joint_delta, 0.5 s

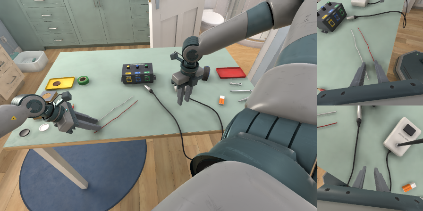R joints -21 108 -6 123 88 -57 49, 402 -510 854, 1 0 -100, -21 -98 0, 30. L joints 77 12 -94 82 -81 52 -38, 596 -153 819, -11 -56 -82, -98 20 0, 33. Torso joints 674. Camera 110 -59 1398, 48 -47 -74, -70 -71 0

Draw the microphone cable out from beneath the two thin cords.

R276588715377564590305509 L500498500498500501500500
